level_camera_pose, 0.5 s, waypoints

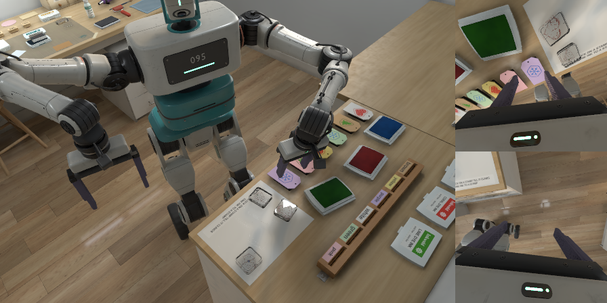R -334 668 504, 0 100 0, -89 0 -45, 128. L 138 769 641, -10 96 25, -93 0 -37, 72. Base. Camera 834, -6 73 69, 100 8 0
R416667376500600500411500455128 L535692410490596525407500463072 B500500500

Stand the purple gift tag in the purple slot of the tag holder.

L536697407474592528427500432072
